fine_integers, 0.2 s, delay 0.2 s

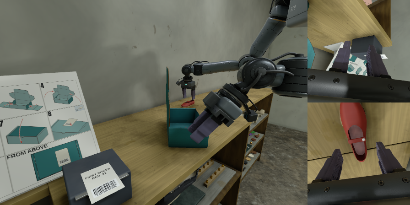R 502 -398 66, -10 -16 -98, 84 -54 0, 68. L 424 353 148, 62 15 -77, -24 97 0, 34. Base. Camera 416 756 349, 29 -92 -28, -95 -30 -1
50189,-39788,6571,26643,14642,-2465,6824,42395,35348,14835,-2979,24275,1067,3441,0,0,0

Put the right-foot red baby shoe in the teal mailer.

49552,-40669,2217,26410,14898,-2520,6324,42378,35354,14830,-2979,24276,1067,3441,13,-5,-4
